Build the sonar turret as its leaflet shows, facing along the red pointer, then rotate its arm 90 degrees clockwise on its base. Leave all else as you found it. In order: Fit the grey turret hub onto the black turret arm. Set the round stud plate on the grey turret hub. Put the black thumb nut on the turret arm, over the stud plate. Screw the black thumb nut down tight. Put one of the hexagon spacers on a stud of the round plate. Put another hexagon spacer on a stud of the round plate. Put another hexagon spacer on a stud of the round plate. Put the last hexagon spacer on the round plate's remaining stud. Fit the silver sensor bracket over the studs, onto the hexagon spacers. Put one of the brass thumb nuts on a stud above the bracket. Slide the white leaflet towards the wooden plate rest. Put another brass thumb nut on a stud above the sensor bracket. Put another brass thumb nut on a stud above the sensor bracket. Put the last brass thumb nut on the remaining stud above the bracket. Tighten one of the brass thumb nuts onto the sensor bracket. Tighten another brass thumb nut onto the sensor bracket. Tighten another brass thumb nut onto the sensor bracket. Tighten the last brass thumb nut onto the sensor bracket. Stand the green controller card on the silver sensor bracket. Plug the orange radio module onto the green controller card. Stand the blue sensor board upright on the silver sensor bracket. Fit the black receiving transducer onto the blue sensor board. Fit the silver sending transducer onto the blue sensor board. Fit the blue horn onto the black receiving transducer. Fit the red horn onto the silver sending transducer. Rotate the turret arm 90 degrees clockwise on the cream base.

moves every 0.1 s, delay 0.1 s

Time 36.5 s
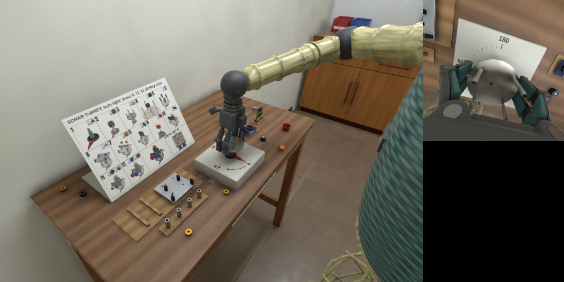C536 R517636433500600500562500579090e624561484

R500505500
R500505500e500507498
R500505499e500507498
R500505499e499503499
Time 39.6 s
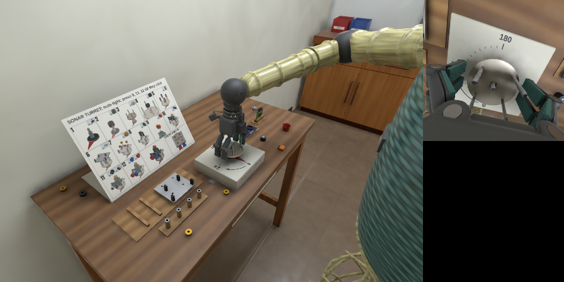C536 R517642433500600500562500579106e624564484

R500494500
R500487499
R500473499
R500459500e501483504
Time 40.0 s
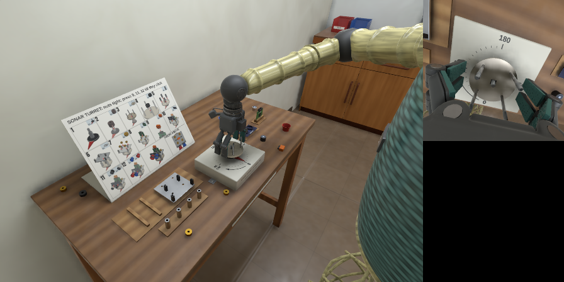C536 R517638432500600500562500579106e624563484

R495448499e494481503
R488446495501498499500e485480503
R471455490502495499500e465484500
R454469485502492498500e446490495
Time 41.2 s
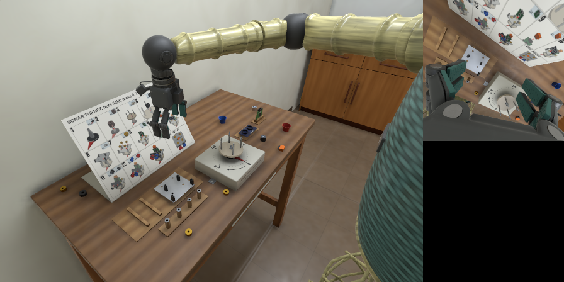C536 R461604415502599510532489594106e564547469

R441490481504489500500e450494466
R441491482503490501500
R441491482503490501500
R441490481504489500500
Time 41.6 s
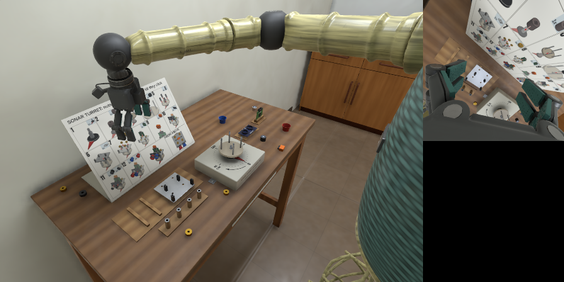C536 R438601408502599514519486597106e547544457

R441489480504489500500
R441491481504490501500
R440491482504490501500
R440491482504489501500
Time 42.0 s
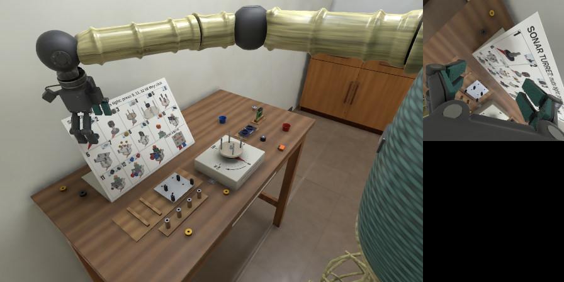C536 R409596400501598519501481598106e522537430

R445493483504490501500
R453496485503491501500
R467503490502494502500
R483511496502497502500
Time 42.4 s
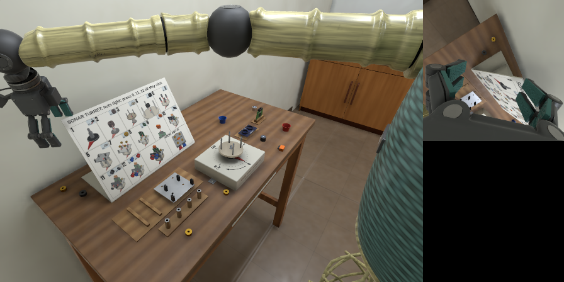C536 R391594393499598522489478597106e510534409

R494512501
hold
hold
hold
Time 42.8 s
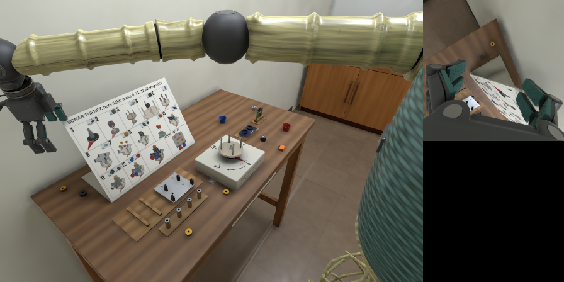C536 R388598393497597523488476596106e508536402

hold
R500504500e500507500
R500510500e500513500
R500516500e500517500
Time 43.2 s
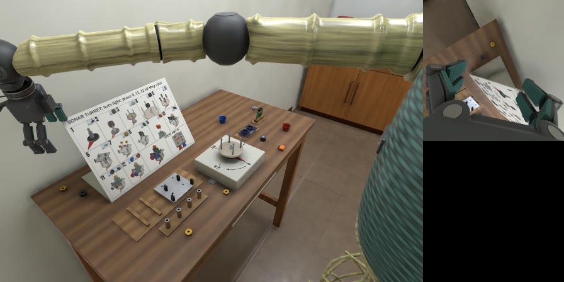C536 R388599393497597524488476596106e508537402

R500520500e500521500
R500525500e500523500
R500527500e499524499
R500524500e500523500
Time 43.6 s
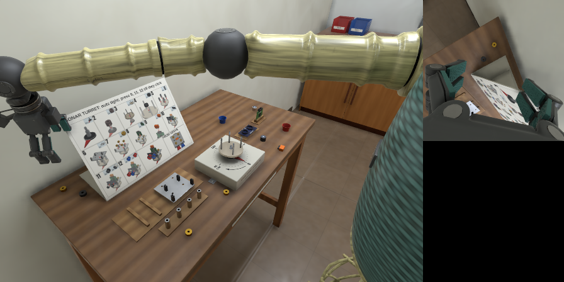C536 R388608393497597524488476596106e508546402

R500522500e500523500
R500519500e500519500
R500518500e500517500
R500518500e500518500
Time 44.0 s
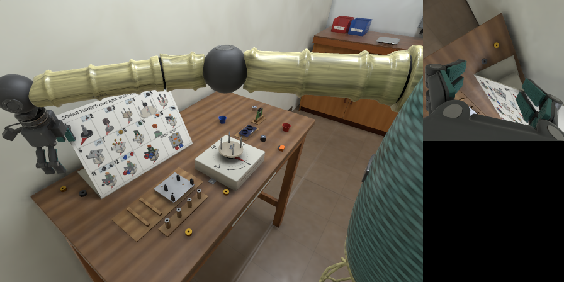C536 R388618393497597524488476596106e508557402

R500518500e500518500
R500517500e500516500
R500515500e500515500
R500515500e500515501
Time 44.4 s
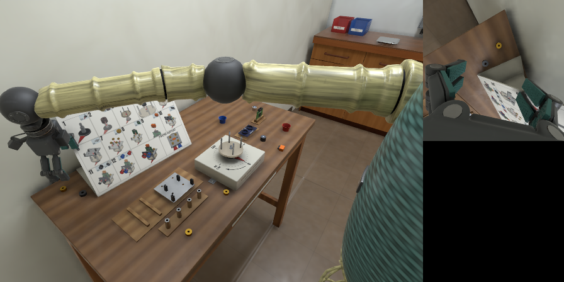C536 R388625393497597524488476596106e508562402

R500519500e500519501
R500522501e500522501
R500523501e500524500
R500515500e499515500
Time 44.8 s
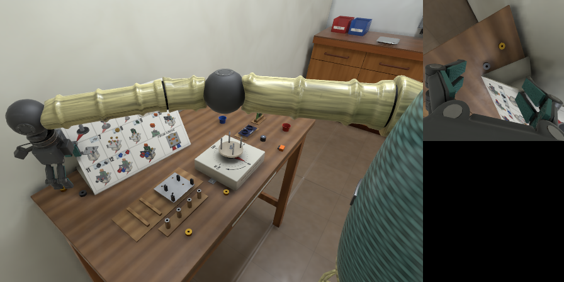C536 R388632393497597524489475596106e508570402

R499518500e500516500
R499521500e500521500
R500520501e500521501
R500513501e500515501
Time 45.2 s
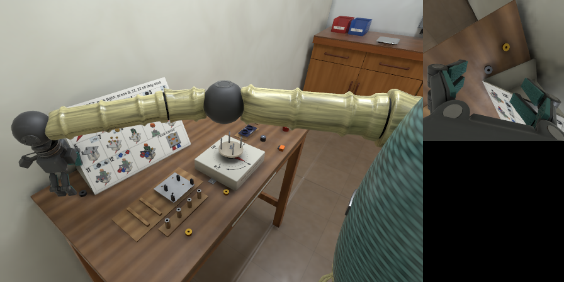C536 R388640393497597524488476596103e508578402

R500507501e500509501
hold
hold
hold
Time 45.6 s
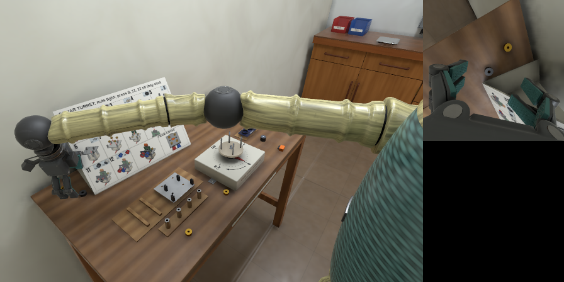C536 R388643393497597524488476596102e508582402

hold
hold
B500500506
B500500521
R499500497 B500500539
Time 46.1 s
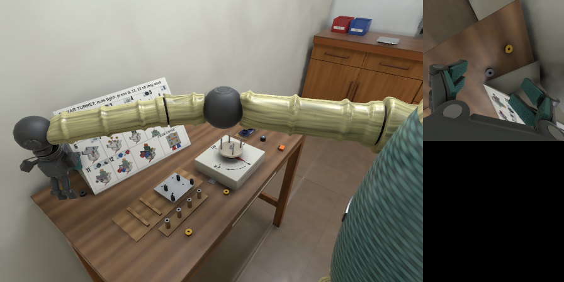C536 R386643388496597523486476596103e505582400

B500500553
R499500496 B500500561
B500500562
B500500556
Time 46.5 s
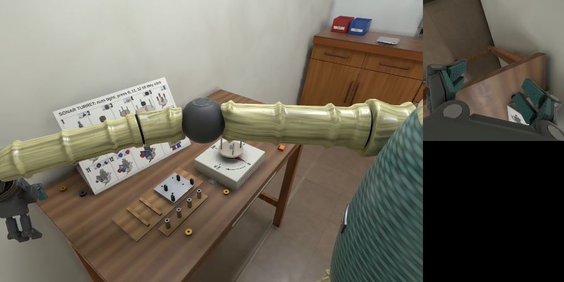C536 R375643352493597523472476593105e494582385

B500500544
B500500527
R501499503
R501499505
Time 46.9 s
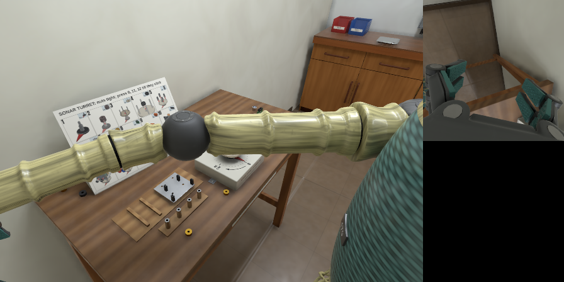C536 R371643326491597522461476589106e484582369

hold
hold
hold
hold
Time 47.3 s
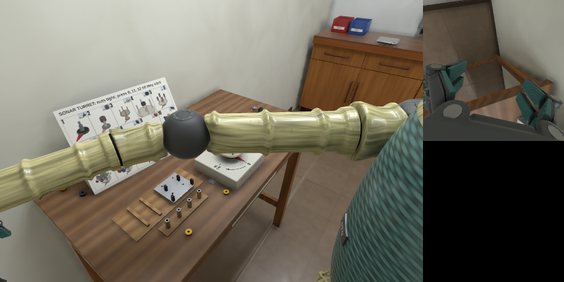C536 R372643327490597522462476589106e484582370

hold
R503500509500503500460
R505500519500506500460
R508500534500509500460
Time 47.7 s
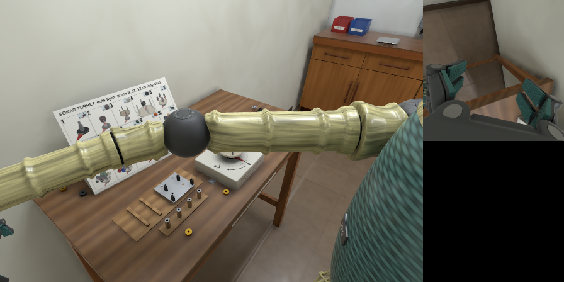C536 R372643330491597522464476590101e484582371

R511500544500512500460
R513500552500515500475
R514500556500517499500
R515500559499518499500
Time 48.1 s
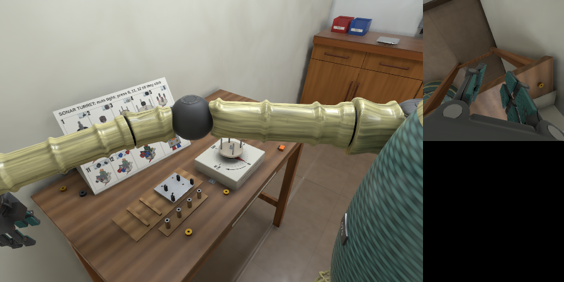C536 R378643352496597524486476596042e488582393

R516500560499518500500
R516500561500517499500e515504543
R515500559500517499500
R513501553500516499500
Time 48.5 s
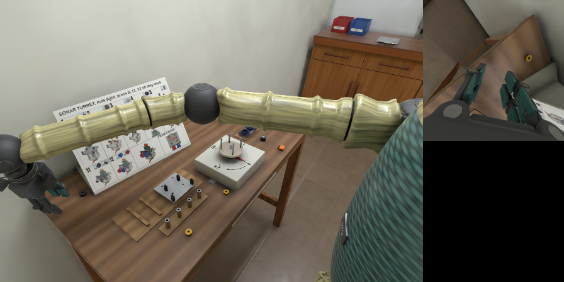C536 R384643375501597524508476597042e493582408

R512501545500513499500
R509500532500509500500
R506500521501506500500
R503500509501503499500
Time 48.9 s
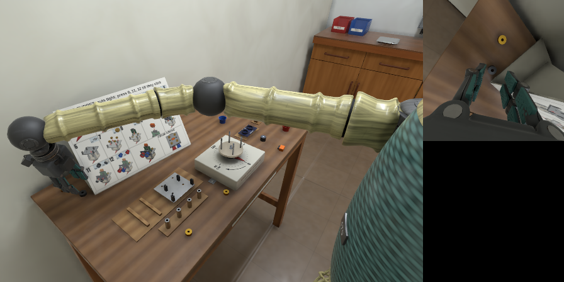C536 R389643393505597523524477594042e498583421

R500500503
R500500500500500500500
hold
hold
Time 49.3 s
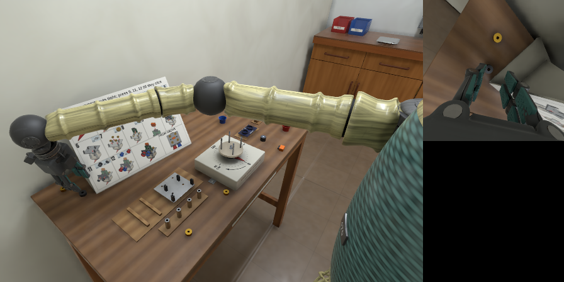C536 R389643394506597523526476594042e499583422

R499508500
R498517499
R498524498
R499525499
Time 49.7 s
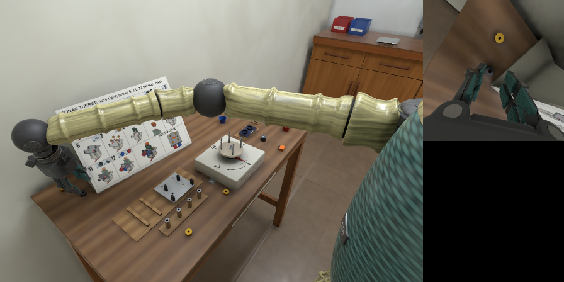C536 R389647394507597523526476594042e498584421

R500520501
R500513501
R500507498
hold
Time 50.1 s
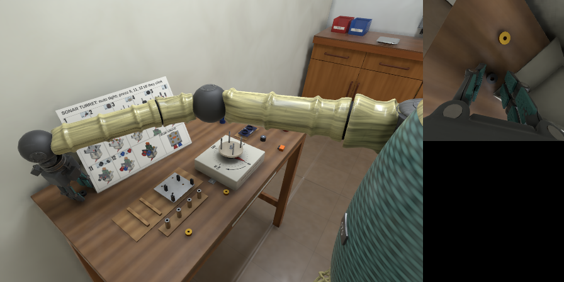C536 R389655394507597523526476594042e498588420

hold
hold
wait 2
R500499500500500500460
R500499500500500500460
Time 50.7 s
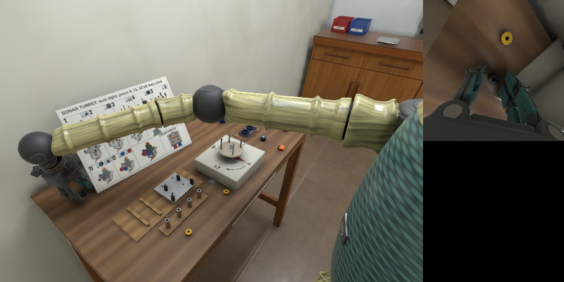C536 R389655393506597523526476594042e498589420

R501500501500500500460
hold
hold
hold
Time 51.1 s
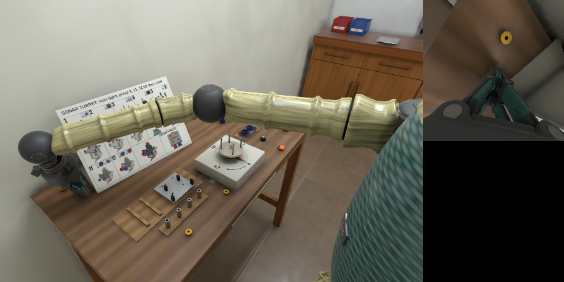C536 R389655394506597523526476594000e498589420

hold
hold
hold
R500499500
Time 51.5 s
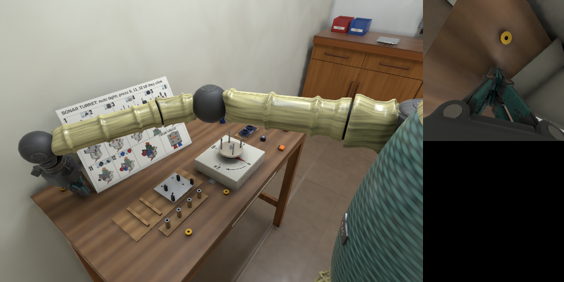C536 R389655394506597523526476594000e498589420

R500495500e499499499
R500489500e499492499
R500483499e500483499
R500477499e500478500
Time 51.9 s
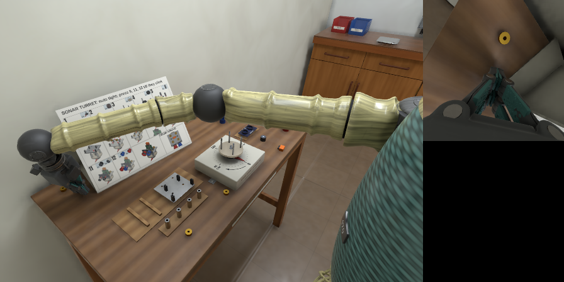C536 R389653394507597523526476594000e498587420

R500473500e500476500
R500473500e500476501
R500479500e500480500
R501481499e500481500
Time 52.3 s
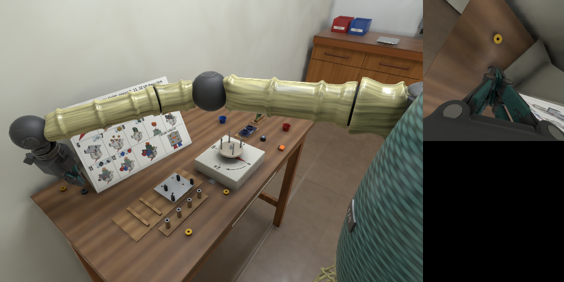C536 R389641394506597523526476594000e498575420

R500480500e500479500
R500479500e500480500
R501481500e500481499
R500479499e499478499
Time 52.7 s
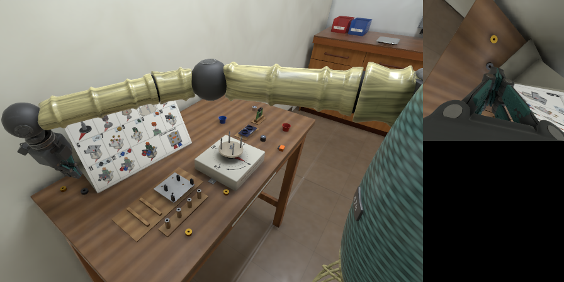C536 R389633394506597523526476594000e498568420

R500480500e500479499
R500478499e500479500
R501479500e500480500
R500479500e500479500
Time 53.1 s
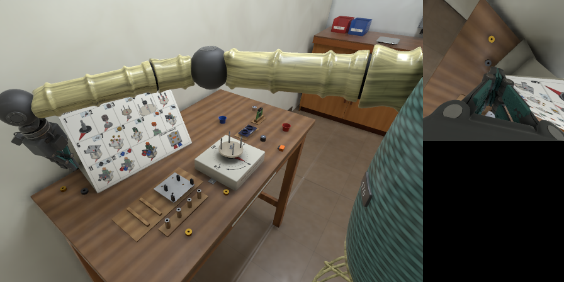C536 R389625394507597523526476594000e498559420

R500479500e500479500
R500480499e500480499
R500480499e500480499
R500482500e500480499
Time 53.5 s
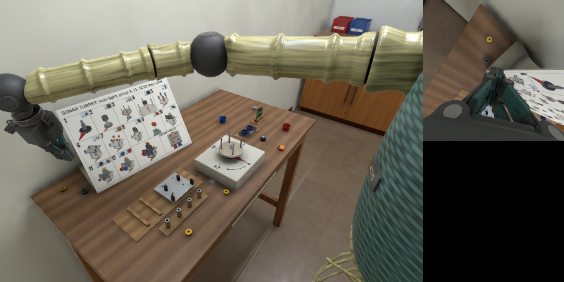C536 R389615394506597523526476594000e498550420

R500486500e500484500
R500493500e500492500
R500498500
R500499500
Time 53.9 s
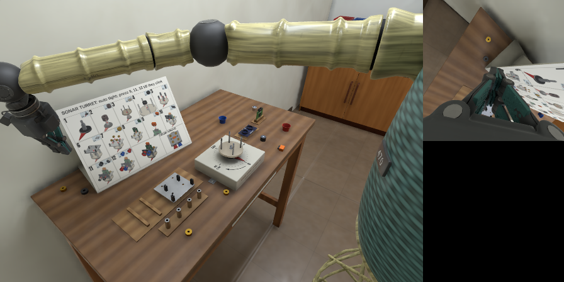C536 R389610394506597523526476594000e498544420

hold
hold
R510499502499493499500
R522500506497484499500
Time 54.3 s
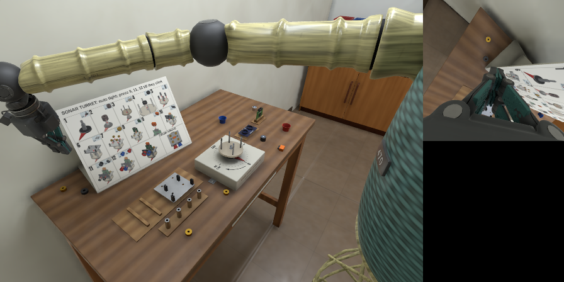C536 R389610394506597523526476594000e498544420

R536501511494472498500
R547501515492463497500
R556502517490457496500
R561502518489453496500e553505561
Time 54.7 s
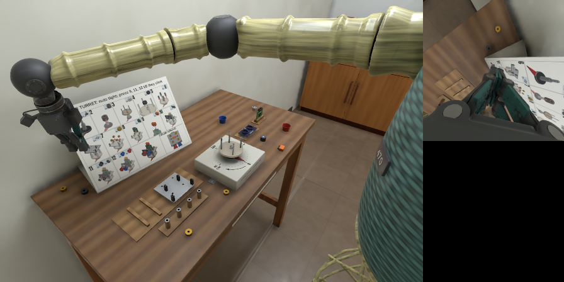C536 R403610397501598518488482598000e510544439

R563502519489451496500e558508557
R564502519490451495500e556505549
R565503520494451496500e555502543
R563502520497450497500e554498538
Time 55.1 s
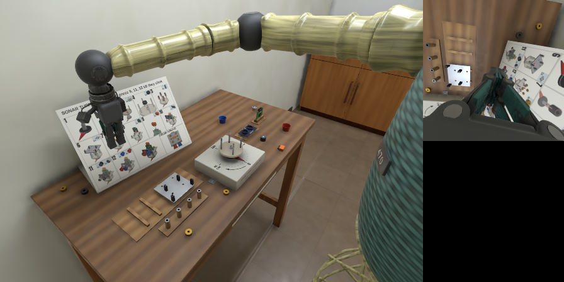C536 R429611405498600503426497567000e534546463

R563502519499450498500e552495533
R563502518500451498500e553495530
R563502519500451498500e554494527
R563502519500450499500e556494524
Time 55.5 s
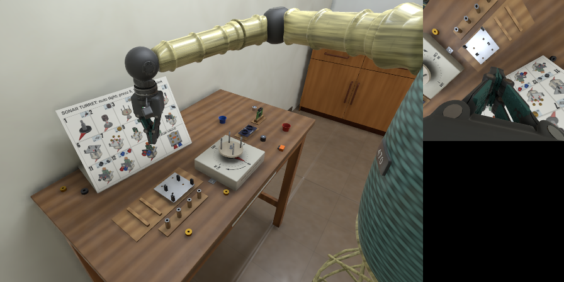C536 R460613414499600501400499491000e563544481

R563502519500450499500e559494522
R563502519500450498500e560495519
R562502519500450498500
R562502519500451499500
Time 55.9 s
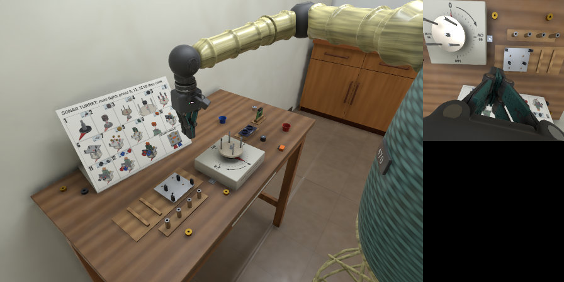C536 R483613421499600501426500433000e583542487

R561502519500452499500
R558505518500454499500e564495506
R546514514500463499500
R533524510500475499500
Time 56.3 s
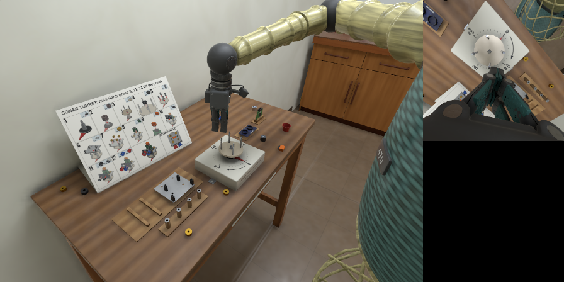C536 R512616430499600500495500400000e615539492

R517526506500487499500
R505522502
R500515500
R500510500
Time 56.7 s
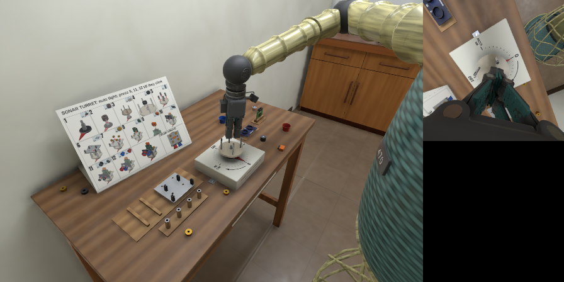C536 R518625432500600500512500401000e619540491

R501507499
R500505499
R499503499
R499503499
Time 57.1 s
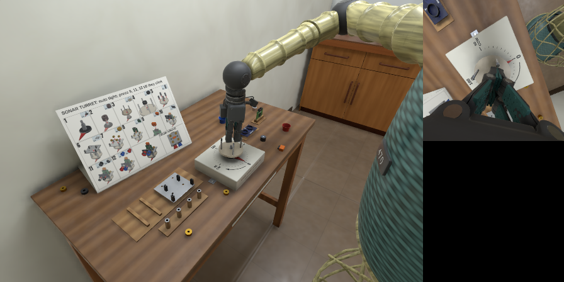C536 R518629432500600500511500401000e618541491

hold
hold
hold
hold
hold
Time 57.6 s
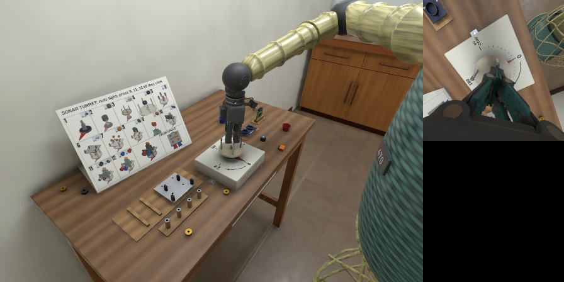C536 R518630432500600500511500401000e618541491

hold
hold
R501499499
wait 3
R499490499500499500530
R498479499500500500500
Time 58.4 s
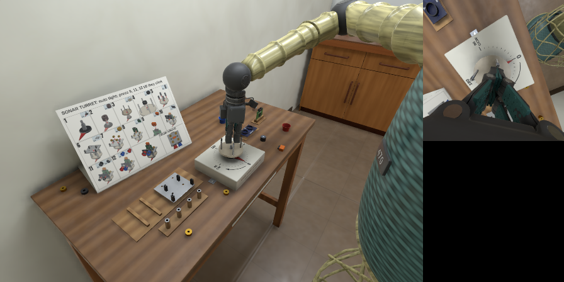C536 R518629432500600500511500401000e618541491

R492471497501504500500e495496500
R482469494501509499500
R463478488500517499500
R446490483500524500500
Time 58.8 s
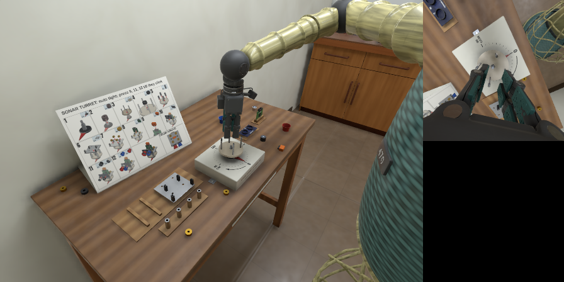C536 R513617430500600501502501400030e610539491

R439497481500527500500e435507493
R439497481500528500500e436510489
R440497480500528500500
R440496480500528501500
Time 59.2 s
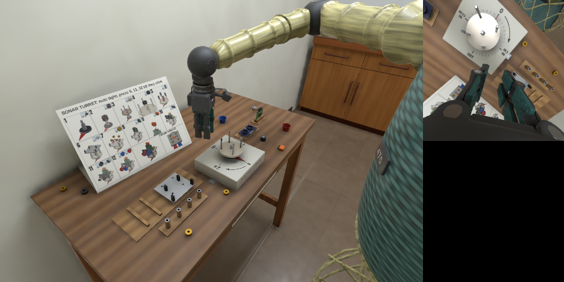C536 R490615424501600500467500405030e589541489

R439497480500528501500
R439497480501528501500e444507478
R439497480501528501500
R439497480501528501500
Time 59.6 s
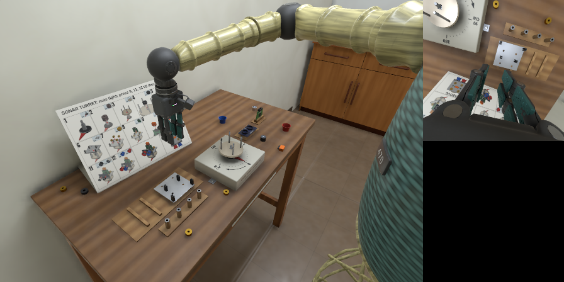C536 R464614415501600500432501427030e563543481

R439496481501528501500
R439496481502528501500e450504467
R440497481502528502500
R440498481502528502500
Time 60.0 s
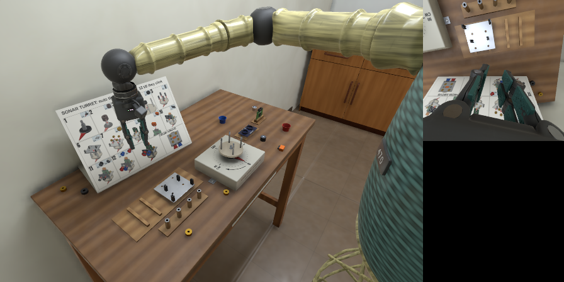C536 R437612407502600501408502462030e540544468

R441499482502528501500
R441502482502528501500
R442510483503527502500e457507451
R444520484503526502500e460513447
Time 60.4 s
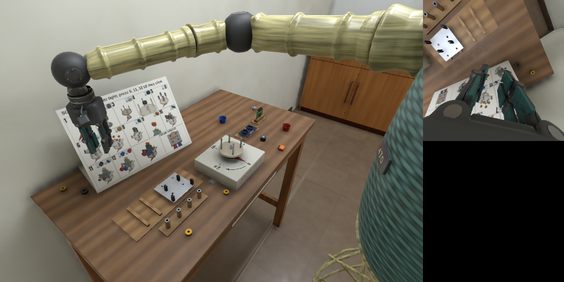C536 R408613399503600503400502508030e514545443

R452534486502522502500e466519448
R462544489502518502500
R475547493502512502500
R486544496501506501500
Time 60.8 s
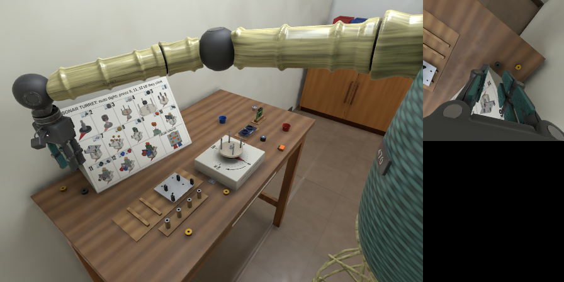C536 R391625393504600504407502536030e503552426

R494534499501503501500
R497525500
R499516501
R500513500
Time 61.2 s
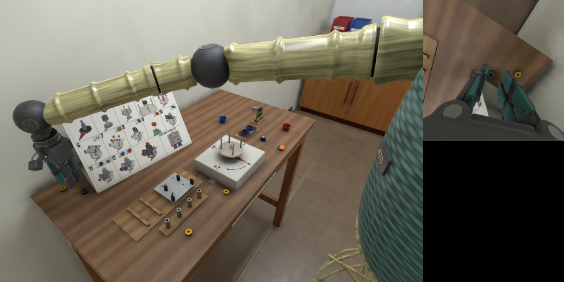C536 R386641392504600505409501542030e499560416

R500509500
R501506501
R501503501
R501502501
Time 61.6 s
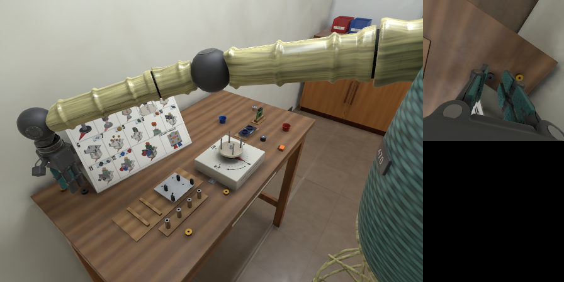C536 R386644392503600505409501542030e499561415

R500501500
hold
hold
hold
